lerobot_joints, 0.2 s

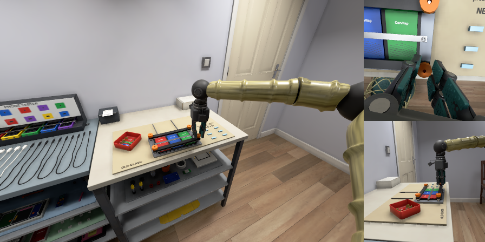R joints 119 39 70 105 -69 -84 -126, 712 -120 72, 0 0 -100, 12 -99 0, 24. Torso joints 400. Camera 141 -5 474, 87 -4 -50, -5 -100 0
{"j1.pos": 118.7, "j2.pos": 38.9, "j3.pos": 70.4, "j4.pos": 105.0, "j5.pos": -69.1, "j6.pos": -84.0, "j7.pos": -126.0, "grip.pos": 21, "t1.pos": 400.0}

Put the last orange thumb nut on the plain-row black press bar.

{"j1.pos": 120.2, "j2.pos": 38.4, "j3.pos": 68.2, "j4.pos": 105.0, "j5.pos": -68.1, "j6.pos": -82.6, "j7.pos": -107.1, "grip.pos": 18, "t1.pos": 401.1}
